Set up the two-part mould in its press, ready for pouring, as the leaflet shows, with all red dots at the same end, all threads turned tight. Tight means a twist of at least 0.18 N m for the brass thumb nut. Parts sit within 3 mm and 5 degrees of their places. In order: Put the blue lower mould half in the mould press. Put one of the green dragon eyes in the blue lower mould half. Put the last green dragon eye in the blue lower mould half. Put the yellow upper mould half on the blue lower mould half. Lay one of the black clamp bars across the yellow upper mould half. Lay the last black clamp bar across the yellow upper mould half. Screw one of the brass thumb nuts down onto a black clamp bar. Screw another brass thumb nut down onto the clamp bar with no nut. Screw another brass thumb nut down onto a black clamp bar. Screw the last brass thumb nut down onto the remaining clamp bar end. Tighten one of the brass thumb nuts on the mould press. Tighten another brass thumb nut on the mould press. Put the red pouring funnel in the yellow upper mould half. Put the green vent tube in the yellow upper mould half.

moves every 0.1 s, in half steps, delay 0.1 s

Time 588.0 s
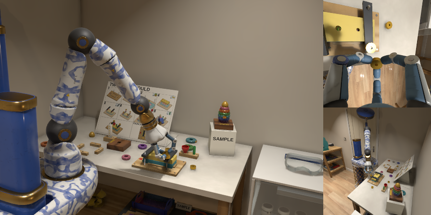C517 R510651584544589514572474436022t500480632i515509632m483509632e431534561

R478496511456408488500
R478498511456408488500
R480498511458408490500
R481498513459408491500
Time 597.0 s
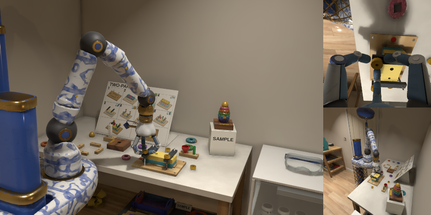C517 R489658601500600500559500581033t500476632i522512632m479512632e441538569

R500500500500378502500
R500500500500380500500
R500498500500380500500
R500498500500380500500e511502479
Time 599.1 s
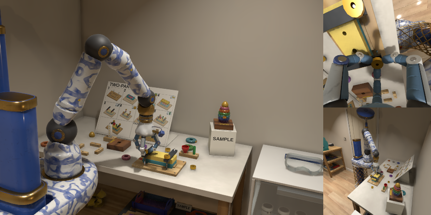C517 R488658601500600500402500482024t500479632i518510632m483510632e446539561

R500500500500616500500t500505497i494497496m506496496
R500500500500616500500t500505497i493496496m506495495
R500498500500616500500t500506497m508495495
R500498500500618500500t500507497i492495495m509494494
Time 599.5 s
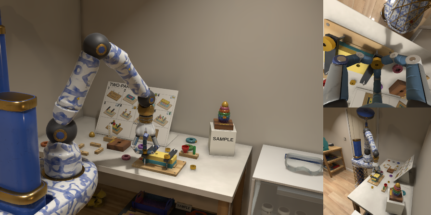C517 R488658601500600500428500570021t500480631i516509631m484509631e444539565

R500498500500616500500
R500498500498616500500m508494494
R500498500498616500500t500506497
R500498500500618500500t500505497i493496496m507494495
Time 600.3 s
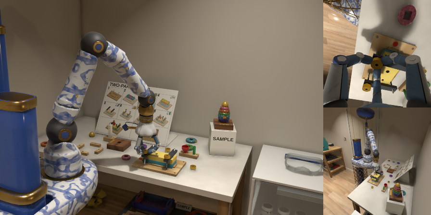C517 R489658601500600500572500570021t500481631i516509631m484509631e440538571

R500498500500618500500
R498500500500616500500e495500505
R498500500500616500500
R498498500500616500500
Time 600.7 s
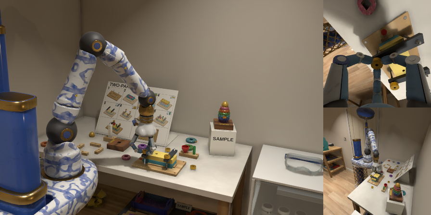C517 R489658601499600501598501481021t500481631i516510631m484509631e439538572

R498498500500616498500t500504498i496496497
R498500500500618498500
R498500500500618500500
R500498500500616500500m505495496
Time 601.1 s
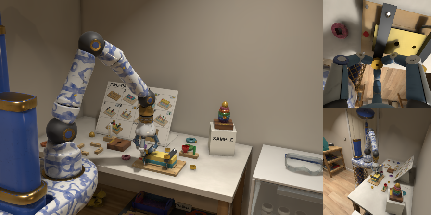C517 R488658601499600501559501419021t500481631i517510631m484510631e437538575

R500498500498616500500
R499500502498616500500
R500500502500618500500
R500498500500616498500
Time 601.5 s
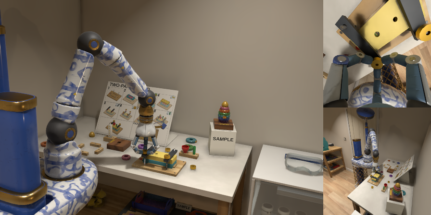C517 R488658601499600501478500402022t500481631i517509631m484509631e436539579

R500498500498608499500e492500510
R500500500498570500500
hold
R500498500500504500500t500503498i496497498m504495497
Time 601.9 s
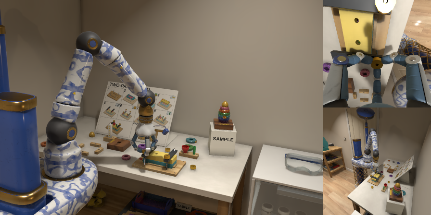C517 R488658601499600500425499434022t500481631i517509631m484509631e435539580

hold
Rt500503498i497498498m503496497
R500500502500498500500t500501499i499499499m501499499
R500500502500492500500t500499500i501500500m500501500
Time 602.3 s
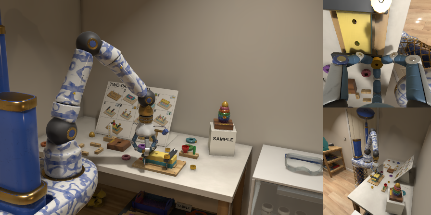C517 R488658601499600500425500434022t500480631i517509631m484509631e435539580

R500498500500472500500i501501500m499501500
R500498500500446500500t500498500i501501500m498501500
R500500500500416500500t500498500i502501500m498501500
R500500500500392500500t500497500m498501500
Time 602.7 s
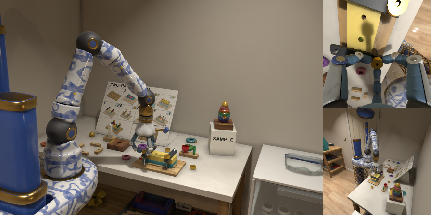C517 R488658601499600500455500411027t500478632i519511632m482511631e435539579

R500500500500382500500i502501500m498501500
R500500500500380502500m498501500
R500500500500378502500t500499501m498501501
R500500500502378501500
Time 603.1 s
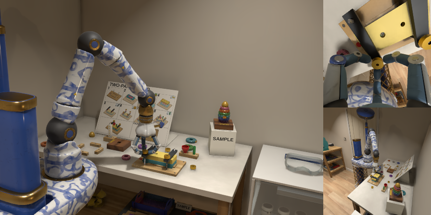C517 R488658601499600500540500408031t500476632i521512632m480512632e437538576

R500500500502378500500i501501501
R500500500500378500500
R500498500500378500500
R500498500500380502500m499500500
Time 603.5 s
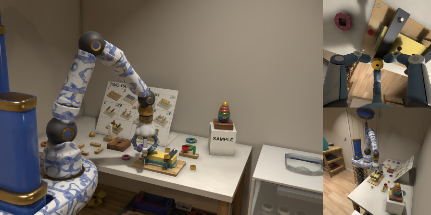C517 R488658601500600500596500473033t500475632i521512633m479512632e439538573

R500500498500378502500
R500500500500378500500
R500500500500378500500
R500500500500380500500
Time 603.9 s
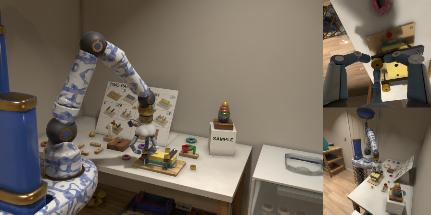C517 R488658601500600500582500558033t500475632i521512633m478512632e440538570

R500500500500378500500
R500500500500378500500
R500500500500378500500
R500500500500378502500
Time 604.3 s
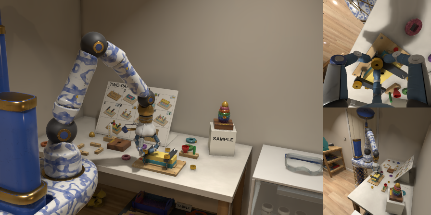C517 R488658601500600500507500600033t500475632i521512633m478512632e442538568

R500498500500378502500
R500498500500378500500
R500500500500378500500e514502480
R500500500500378500500
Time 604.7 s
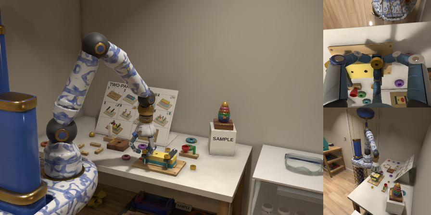C517 R488658601500600500426500568033t500475632i522512633m478512632e444539564

R502500500500380500500
R500500500500380500500
R500500500500378500500
R500500500500386500500
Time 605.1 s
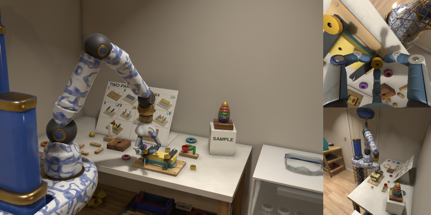C517 R489658601500600500401500486033t500475632i521512633m478512632e447539561

R500500500500428500500
R500500500500472502500
hold
hold
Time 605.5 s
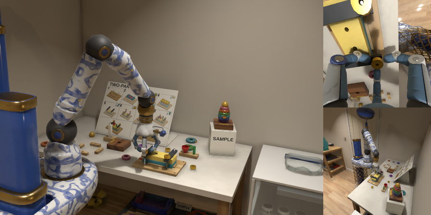C517 R489658601500600500411500455033t500475632i521512633m478512632e448540559

R498500500500504500500t500503500i497499500m502499500
Rt500505500i495497500m504498500
R500498500500506500500m504498500
R502498500500516500500t500501500i499499500m502499500
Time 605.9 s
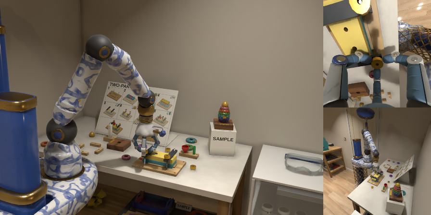C517 R489658601500600500409500458025t500479633i518511633m482510632e448540559

R500500500500554498500t500502498i496498497m504498498
R500500500500594498500t500504497i493496495m506497496
R500500500500614500500t500503498i494497496m505497497
R500500500500616500500t500503498i494497496m504497497
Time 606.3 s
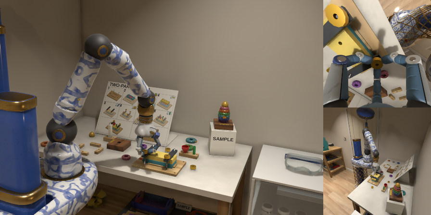C517 R489658601500600500401500513022t500480631i517509632m484509631e446539562

R500498500500616498500t500504498i493496496m505496497
R500498500500618498500t500505497i492496495m507496495
R500498500500618500500t500506497i491495495m508495495
R500498500500618500500t500506496i490495494m509495494
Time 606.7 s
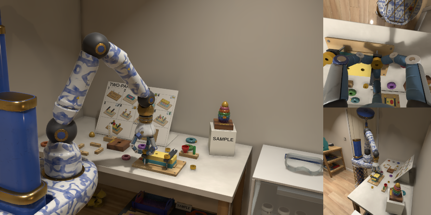C517 R489658601500600500454500589021t500481631i516509631m484509631e443538566

R500498500500616500500t500506497m508495495
R500498500500618500500t500505497i492496495
R500498500500616500500m507496495
R500498500500616500500m507496496
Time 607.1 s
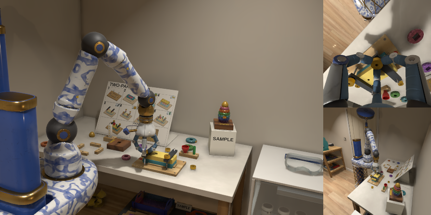C517 R489658601500600500527500596021t500481631i516509631m484509631e442538569

R500498500500616500500i493496496
R500498500500618500500m506496496
R498498499500618500500t500504498e495500505
R498498500500618500500i494496496m506497496
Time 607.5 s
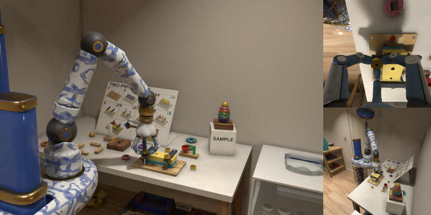C517 R489658601499600500594501533021t500481631i516509632m484509631e440538571

R500498500500616500500
R498498500498616500500
R498500500498618500500
R498500500500618498500
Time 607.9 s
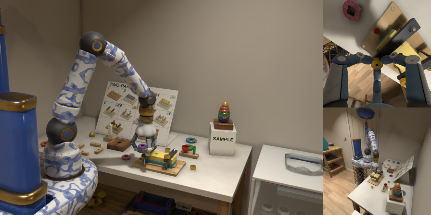C517 R489658601499600500587501450021t500481631i516509632m484510631e439538574

R498498500500616498500
R498498500500616500500
R500500500500616500500i493497496
R500498500500618498500
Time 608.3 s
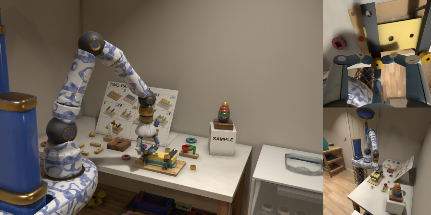C517 R489658601499600501530501405021t500481631i516509632m484510631e437539576

R498498500498618499500m505495497
R498500500498616500500
R500500500500616500500e494502510
R500498500500608500500
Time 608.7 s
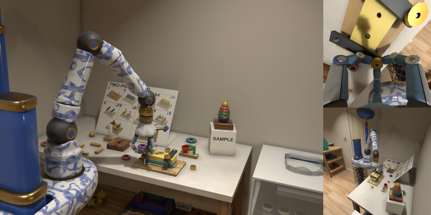C517 R488658601499600501448500415021t500481631i516509632m484509631e435539580

R500498500500570500500
hold
R499498502500504500500t500503498i495497497m504498497
Rt500502499i497498498m503498498
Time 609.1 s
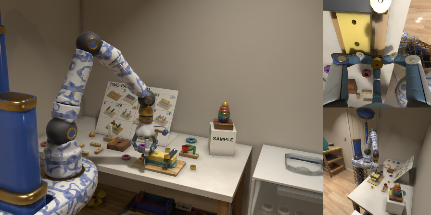C517 R488658601499600501424500435022t500480631i517510632m484509631e435539580

hold
R500500500t500502499m502498498
Rt500501499i498499499m501499499
R500498500500492500500t500499500i500501500m499500500
R500498500500472500500i501501500m499501500
R500500500500448500500t500498500i502501500m498501500
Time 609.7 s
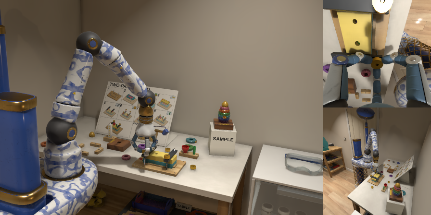C517 R488658601499600501430500428024t500479632i517511632m482509632e435539580

R500500500500422500500t500497500i502501500m498501500
R500500500500402500500t500497500i503501500m497502500
R500498500500394500500m498501500
R500500500500392500500t500499500m498501500
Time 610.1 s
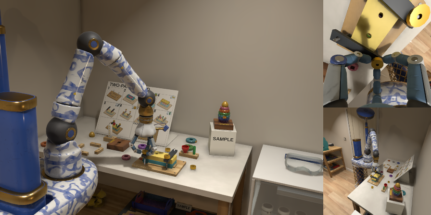C517 R488658601499600500499500400031t500476632i520512632m480511632e436539578

R500500500500394500500t500499501m499501501
R500500500500394500500m499501501
R500500498500392502500
R500500498500392502500
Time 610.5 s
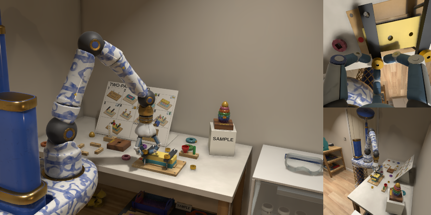C517 R488658601499600500562500422032t500475633i521512632m479512632e438538575

R502500500500392502500i501501500
R500498500502392500500
R500498500502392500500
R500500500500400500500
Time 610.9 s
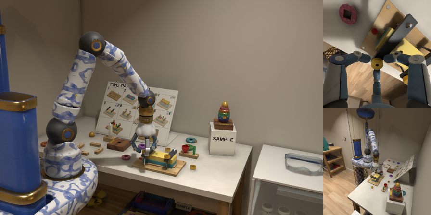C517 R488658601500600501599500489033t500475633i522513632m479512632e439538572

R500500500500436500500
R500500500500476500500
hold
hold
